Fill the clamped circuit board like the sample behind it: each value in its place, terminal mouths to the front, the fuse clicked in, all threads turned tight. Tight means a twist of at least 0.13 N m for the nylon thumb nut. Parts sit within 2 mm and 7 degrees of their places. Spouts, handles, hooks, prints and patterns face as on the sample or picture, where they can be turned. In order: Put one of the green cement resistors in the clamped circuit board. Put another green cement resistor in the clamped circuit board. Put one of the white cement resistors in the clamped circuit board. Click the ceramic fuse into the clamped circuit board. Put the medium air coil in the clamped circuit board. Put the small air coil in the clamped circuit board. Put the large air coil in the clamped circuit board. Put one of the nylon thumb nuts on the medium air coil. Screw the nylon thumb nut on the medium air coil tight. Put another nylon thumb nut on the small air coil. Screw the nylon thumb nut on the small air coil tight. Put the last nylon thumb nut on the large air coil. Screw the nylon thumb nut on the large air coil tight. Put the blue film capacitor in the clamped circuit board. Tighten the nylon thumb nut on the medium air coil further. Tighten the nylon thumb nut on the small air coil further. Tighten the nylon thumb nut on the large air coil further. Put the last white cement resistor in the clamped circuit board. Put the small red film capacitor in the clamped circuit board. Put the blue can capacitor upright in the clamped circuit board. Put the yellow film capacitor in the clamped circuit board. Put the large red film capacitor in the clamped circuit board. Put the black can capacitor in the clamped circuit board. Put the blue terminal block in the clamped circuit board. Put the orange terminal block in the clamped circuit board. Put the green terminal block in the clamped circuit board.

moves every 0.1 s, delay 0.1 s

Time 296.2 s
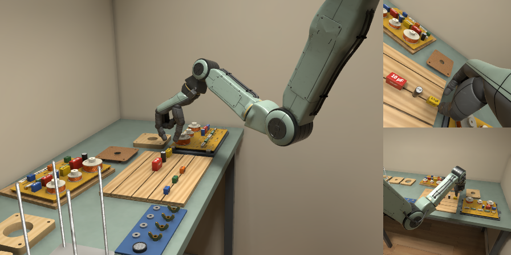C518 R482605554500600500407500536009t520536649i521576650m508552589r487549579e565574485

hold
R498505496
R497510492
R496513490
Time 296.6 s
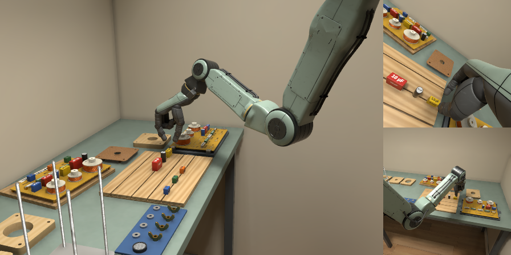C518 R481606552500600500407500536009t520536649i521576650m508552589r487549579e565574483

R496515491501499500500
R498515495
R500514498
R500511500
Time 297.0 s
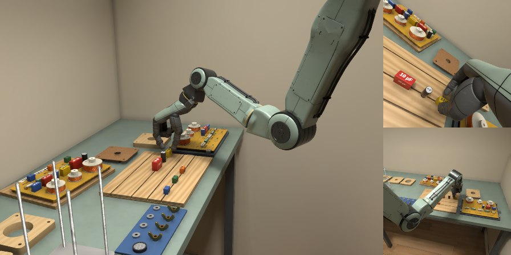C518 R480613549500600500407500536009t520536649i521576650m508552589r487549579e566575481

R500506500
R500502500
hold
hold
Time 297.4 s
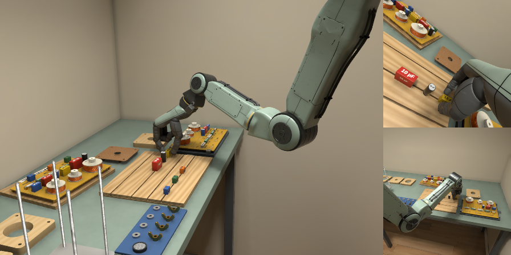C518 R480615549500600500407500536009t520536649i521576650m508552589r487549579e567576481

R500496500
R500491500
R500486500
R500483501
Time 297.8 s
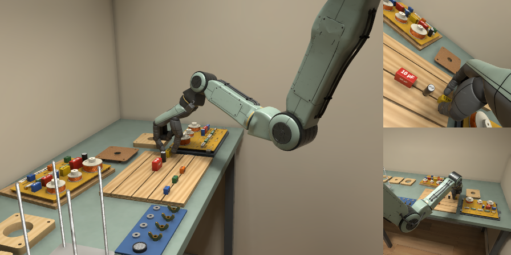C518 R480614549500600500407500536009t520536649i521576650m508552589r487549579e566576481

R503481508
R505482514499501500500
R504490511
R502497504500500500500
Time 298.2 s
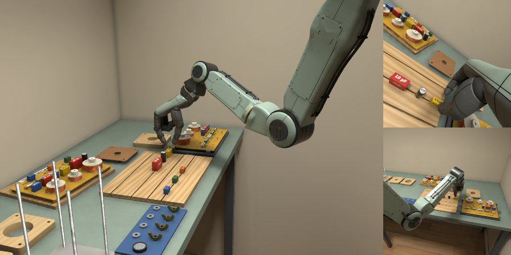C518 R482605553500600500407500536009t520536649i521576650m508552589r487549579e565574485

hold
hold
R500497500
R500495500
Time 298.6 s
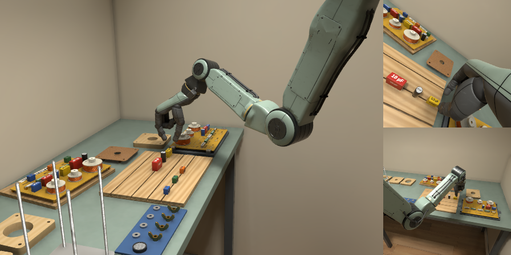C518 R482605554500600500407500536009t520536649i521576650m508552589r487549579e565574485

R500499500
R500504500
R500504499
hold
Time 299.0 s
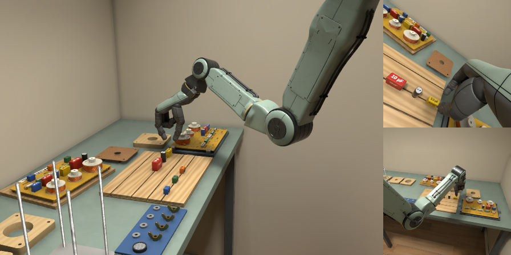C518 R482604554500600500407500536009t520536649i521576650m508552589r487549579e565574485

hold
hold
R498504496
R497509492500499500500
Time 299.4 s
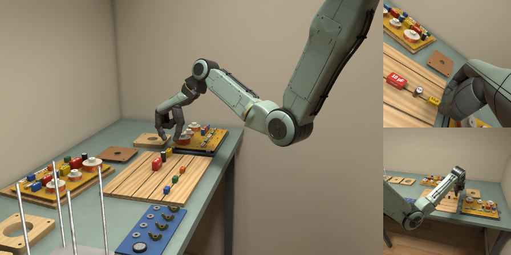C518 R482605553500600500407500536009t520536649i521576650m508552589r487549579e565574484

R496514491
R497516492
R498515495
R500514498
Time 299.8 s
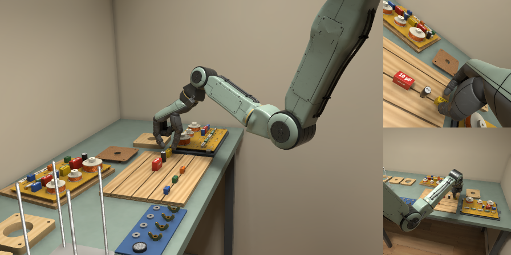C518 R480612550500600500406500535009t520536649i521576650m508552589r487549579e566575481

R500510499
R500506500
R500503500
hold
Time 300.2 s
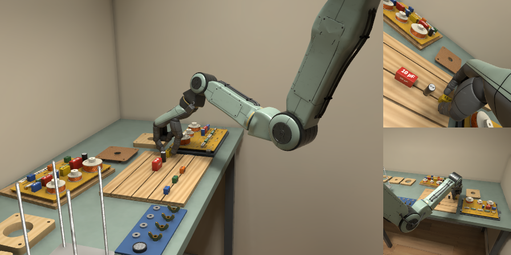C518 R480615549500600500406500535009t520536649i521576650m508552589r487549579e567576481

R500500500
hold
Rt500502500
Rt500506500i500496500
hold
Rt500505500i500496500
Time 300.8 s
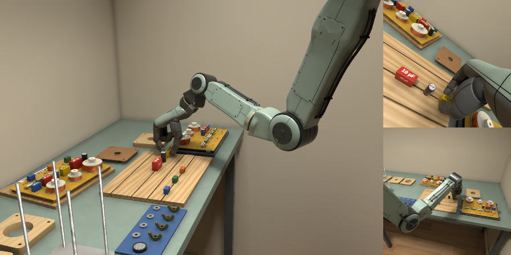C518 R480615549500600500406500535004t520540649i521575650m508552589r487549579e567576481

Rt500505500i501496500
Rt500501500i500499500
Rt500504499i500496499m500500499r500500499
Rt501508497i501493497m500500496r500500496
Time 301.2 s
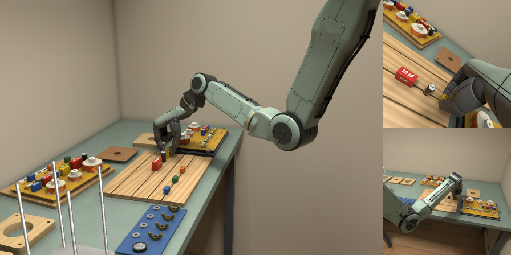C518 R480615549500600500406500535001t520542649i521573650m508553589r487549579e567576481

Rt501510496i502491497
Rm500500496r500500496
Rt500510497i501490497m500500496r500500497
Rm500500496r500500497
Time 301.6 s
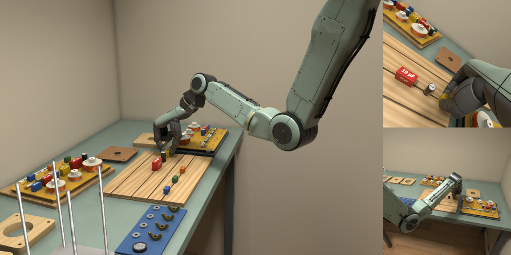C518 R480615549500600500406500535000t520544648i522572650m508553584r487549574e567576481

Rt501509498m500500496r500501497
hold
Rm500500496r500501497
R500498500
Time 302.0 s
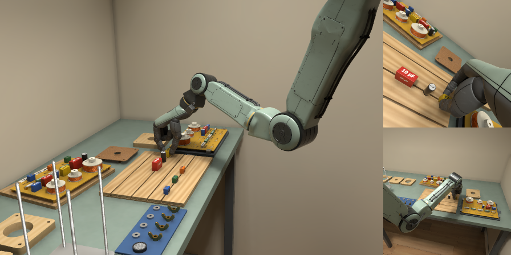C518 R480615549500600500406500535000t519543649i521572650m508553580r487550571e567576481

R500492500m500500497r500501497
R500485500m500501498
R501474502500501500500
R504467506
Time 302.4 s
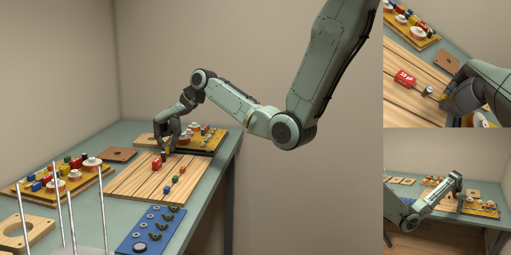C518 R480611549500600500406500535000t520543649i521572650m508554577r487551568e566575481

R513472517
R522481529500500501500
R527490537500501501500
R529497539
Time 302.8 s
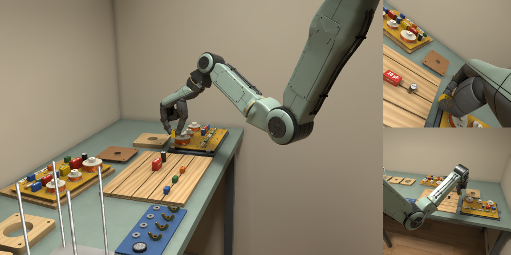C518 R487600559499600501407498536000t520543649i521572650m508554576r487551568e565574486

R529500539
R529501539
R529501539501501500500
R528504537
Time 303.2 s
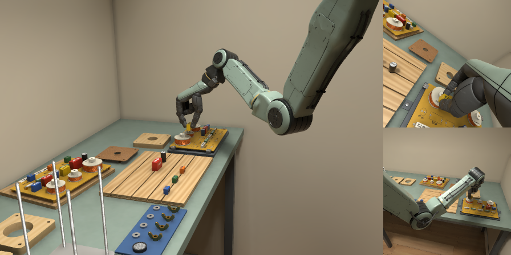C518 R502600579498600500407498537000t520543649i521572650m508554576r487551568e568570498

R522515529
R514524519
R507525508501501500500
R502518502
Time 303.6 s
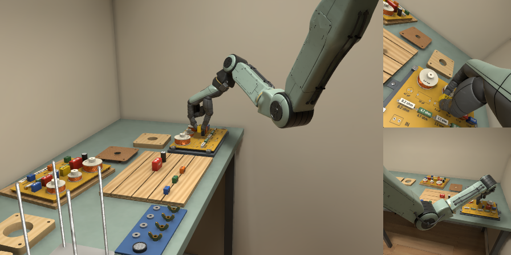C518 R509607588498600500407498538000t520543649i521572650m508554576r487551568e570568503

R500510499
hold
hold
hold
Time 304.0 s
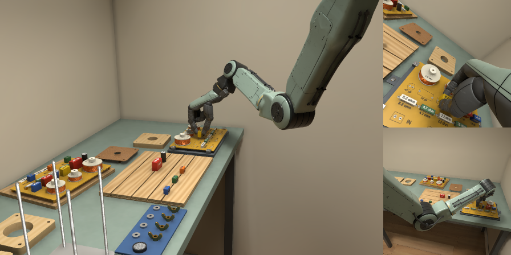C518 R509611588498600501408498538000t520543649i521572650m508554576r487551568e571569501

R500501500500499500500
R500502500
R500503500500499500500
R499504499
R500503499
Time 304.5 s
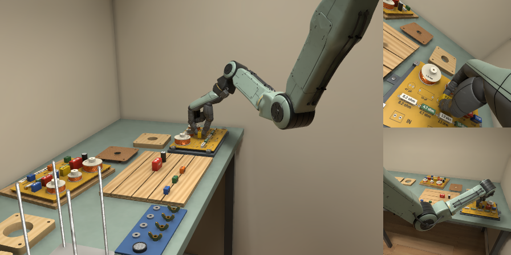C518 R509612588498600501407498537000t520543649i521572650m508554576r487551568e571569502

hold
R500500500
hold
hold
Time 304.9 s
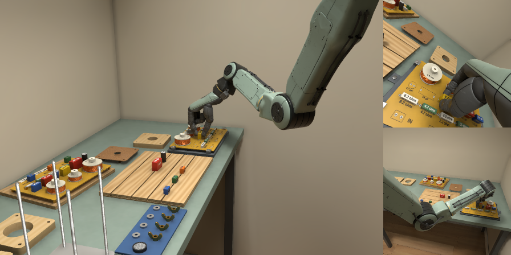C518 R509613588498600501407498537000t520543649i521572650m508554576r487551568e571569501

R500501500
R500502500
R500502500
Rt502510497i501491498m500500499r500501499
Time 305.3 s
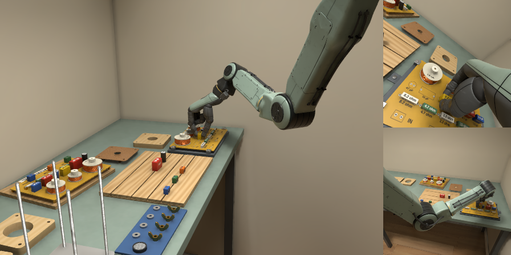C518 R509613588498600501407498537000t520543649i521572650m508554576r487551568e571569501

hold
hold
Rt502507498i501493498
Rt500502499i500498499
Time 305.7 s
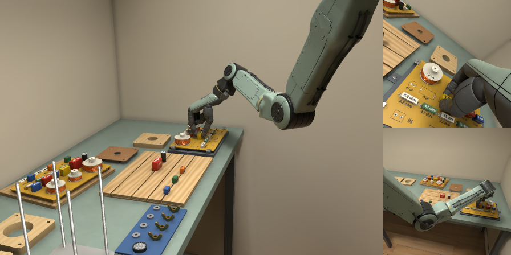C518 R509613588498600501407498537000t520543649i521572650m508554575r487552567e571569501

Rt500499500i500501500
hold
Rt500499500i500501500
Ri500501500
Rt500497500i499503500
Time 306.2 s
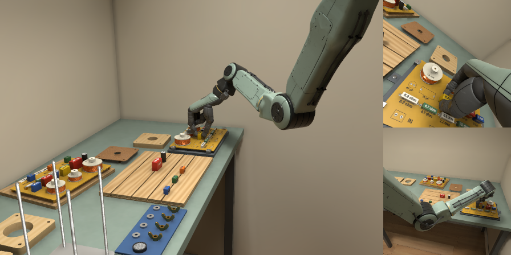C518 R509613588498600501407498537003t519541649i521574650m508554575r487552567e571569501

hold
Rt500497500i500501500m500500502r500499503
Rt500498500m500499506r500497507
Ri500499500m500497507r500497508
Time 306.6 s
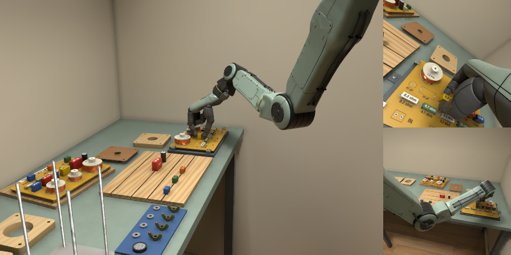C518 R509613588498600501407498537007t519538649i521576650m508553578r487550570e571569501

Rm500499508r500498508
hold
Rm500501505r500500504
hold
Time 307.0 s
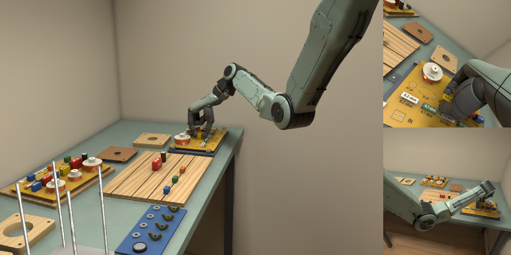C518 R509613588498600501407498537006t519538649i521575650m508552586r487548578e571569501

R500498500m500500503
R500492500m500500502
R498484497
R493478488
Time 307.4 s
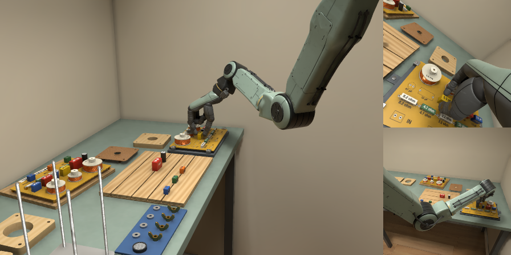C518 R509611588498600502407498537006t519538649i521575650m508552589r487548580e571569502

R486476477
R479484465499500499500
R475495457
R473501454
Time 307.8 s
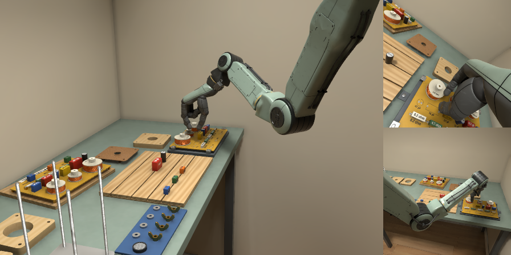C518 R500603573499600501407499537006t519538649i521575650m508552589r487548580e569572494

R473501454
R474500455499499500500
R474500455
R473500455
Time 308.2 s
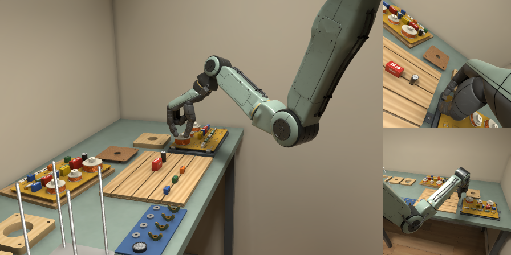C518 R490603555499600501407499536006t519538649i521575650m508552589r487548580e569575485

R473500455
R475500457
R478500462
R483501472499499499500
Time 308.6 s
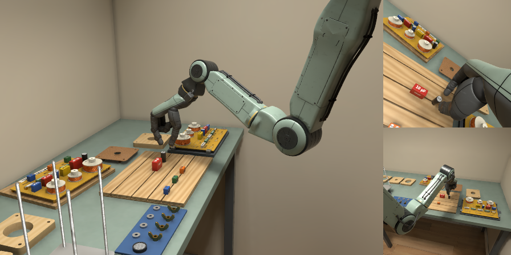C518 R477603534499600501407499536006t519538649i521575650m508552589r487548580e568577474

R489501481
R494500491
hold
hold
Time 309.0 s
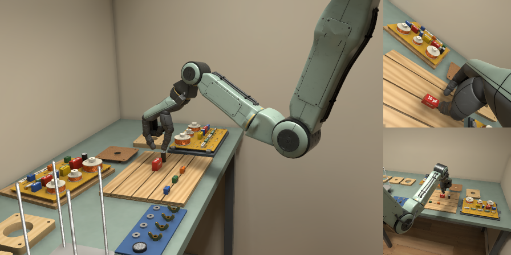C518 R474603529500600500407500536006t519538649i521575650m508552589r487548580e567577473

hold
hold
R500505498500502500500t500497500i500502500
R499510496500503501500
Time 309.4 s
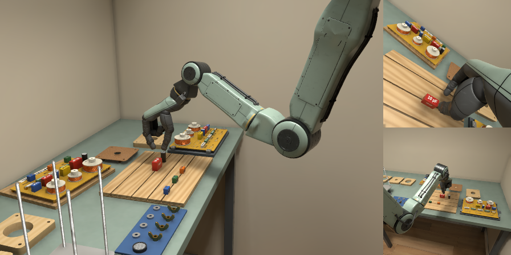C518 R474603529500600500407500536006t519538649i521575650m508552589r487548580e567577473

R499514495
R499515495500501500500
R500516497
R500514499
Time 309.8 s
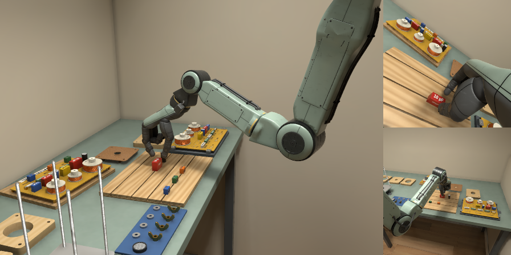C518 R474611527500600500408500539010t519535649i521577650m508552589r487548580e570578470

R500510500
R500506500
R500503500
hold
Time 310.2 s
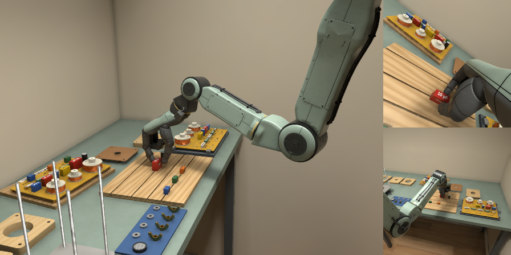C518 R474614527500600500408500539010t519535649i521577650m508552589r487548580e570578470

hold
Rt500504500i500496500
Rt500506500i500494500
hold
Rt500505500i500499500
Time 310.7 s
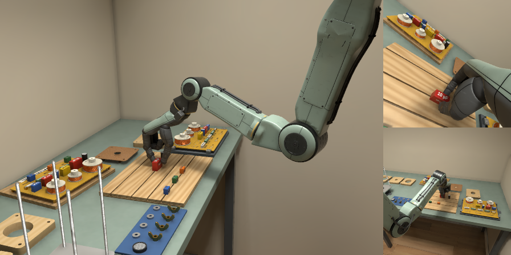C518 R474614527500600500408500539005t519539649i521573651m508552589r487548580e570579470

Rt501503499i501495498
Rt501506498i501491497m500500497r500500497
Rt501509497i502488496m500500496r500500496
hold
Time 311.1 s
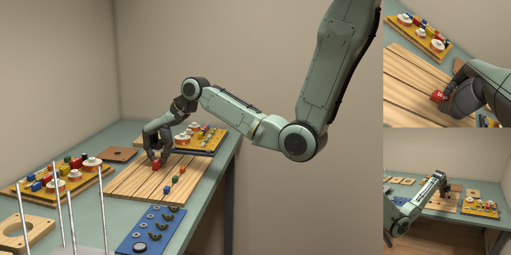C518 R474614527500600500408500539004t519539649i521572650m508552588r487549578e570579470

Rt501510497m500500496r500500497
Rm500500496r500500497
Rm500500496r500500497
Rm500500496r500501497
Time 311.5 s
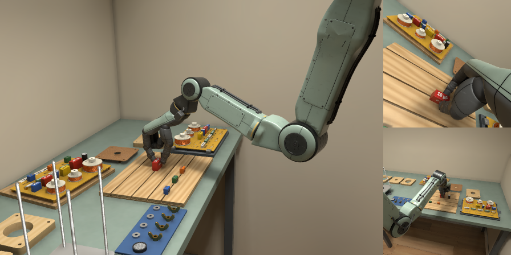C518 R474614527500600500408500539003t519540648i521572650m508553582r487549573e570579470

Rm500500496r500501497
hold
Rm500500497r500501497
R500496500
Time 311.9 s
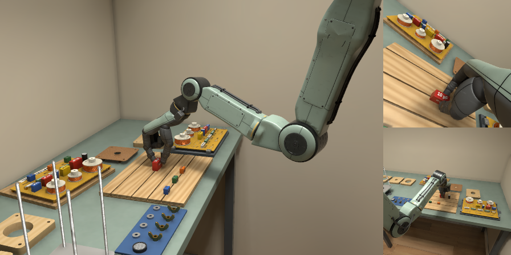C518 R474614527500600500408500539003t519540648i521572650m508553578r487550570e570579470

R500489500m500501498r500501498
R501478501
R502467504
R508467514500499499500
